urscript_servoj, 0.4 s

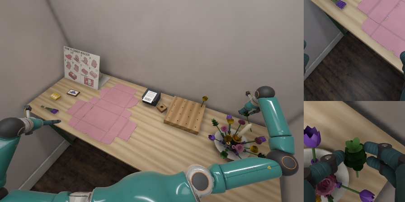R joints 134 123 -93 84 88 -94 77, 396 -682 188, 17 -24 -96, -1 -97 24, 27, tips 0 -22 146, 12 20 147, -12 25 146. L joints 36 97 41 114 -99 107 -63, 457 465 301, 60 23 -77, 7 -97 -23, 126, tips 0 75 145, 12 -74 147, -12 -74 147. Torso joints 369. Base. Camera 0 -37 898, 64 -9 -76, -16 -99 -2
servoj([2.3465, 2.1387, -1.6276, 1.4676, 1.5285, -1.6374, 1.3523]) # right
rq_move(200) # right
set_thumb([0.000, -0.022, 0.146]) # right
set_index([0.012, 0.020, 0.147]) # right
set_middle([-0.012, 0.025, 0.146]) # right
servoj([0.6313, 1.6876, 0.7086, 1.9954, -1.7314, 1.8749, -1.0968]) # left
rq_move(0) # left
set_thumb([0.000, 0.075, 0.145]) # left
set_index([0.012, -0.074, 0.147]) # left
set_middle([-0.012, -0.074, 0.147]) # left
set_torso([0.369])
set_base([0.000, 0.000, 0.0000])

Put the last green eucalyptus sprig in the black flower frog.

servoj([2.2557, 2.0375, -1.6767, 1.1197, 1.6289, -1.5979, 1.8429]) # right
rq_move(208) # right
set_thumb([0.000, -0.020, 0.145]) # right
set_index([0.012, 0.018, 0.146]) # right
set_middle([-0.012, 0.023, 0.146]) # right
servoj([0.6313, 1.6872, 0.7095, 1.9955, -1.7315, 1.8758, -1.0970]) # left
set_base([0.000, 0.000, -0.0001])
